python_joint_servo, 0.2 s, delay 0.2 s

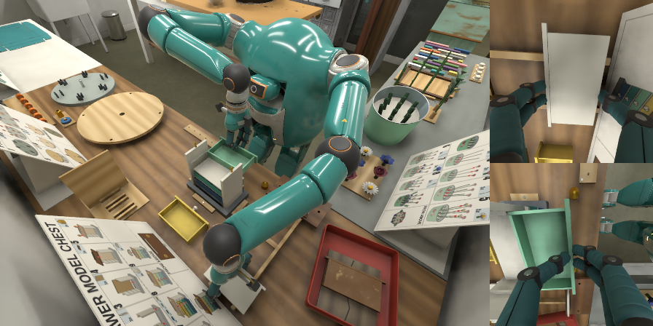R joints 118 31 -85 108 -75 76 95, 336 57 140, 0 1 -100, -100 -6 0, 1, tips 0 -9 146, 12 8 147, -12 8 146. L joints 90 45 -78 45 -85 83 20, 625 291 29, -3 0 -100, 100 2 -3, 74, tips 0 48 145, 12 -44 146, -12 -44 146. Torso joints 467. Base. Camera 728 418 668, -50 -42 -76, -66 75 1
right.servo_j([2.059, 0.548, -1.483, 1.880, -1.304, 1.333, 1.661])
right.gripper.move(0.001)
right.move_thumb(0.000, -0.009, 0.146)
right.move_index(0.012, 0.008, 0.147)
right.move_middle(-0.012, 0.008, 0.146)
left.servo_j([1.567, 0.789, -1.363, 0.789, -1.490, 1.449, 0.341])
left.gripper.move(0.074)
left.move_thumb(0.000, 0.048, 0.145)
left.move_index(0.012, -0.044, 0.146)
left.move_middle(-0.012, -0.044, 0.146)
torso.move(0.467)
base.move(0.000, 0.000, 0.000)

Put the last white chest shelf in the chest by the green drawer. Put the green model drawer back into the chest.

right.servo_j([2.060, 0.540, -1.489, 1.855, -1.303, 1.331, 1.698])
right.gripper.move(0.000)
right.move_thumb(0.000, 0.006, 0.138)
right.move_index(0.012, -0.006, 0.141)
right.move_middle(-0.012, -0.003, 0.141)
left.gripper.move(0.059)
left.move_thumb(0.000, 0.035, 0.144)
left.move_index(0.012, -0.035, 0.146)
left.move_middle(-0.012, -0.034, 0.146)
